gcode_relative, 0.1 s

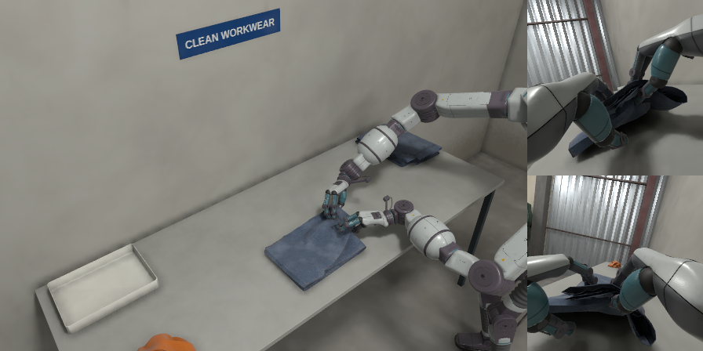R 813 -43 900, 10 68 -73, 60 54 59, 6, tips 22 37 154, 32 63 155, 6 65 155. L 752 0 858, 72 6 -69, -57 -50 -65, 76, tips 21 -10 154, 30 -106 154, 6 -106 155. Base. Camera 851 1436 2176, 14 -80 -58, -99 -14 -4

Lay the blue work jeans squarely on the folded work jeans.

T1 G91 G1 X0.0 Y0.0 Z0.0 A0.0 B0.0 C0.0 S0.0
T2 G91 G1 X3.0 Y3.5 Z-0.1 A0.0 B0.0 C0.0 S76.0
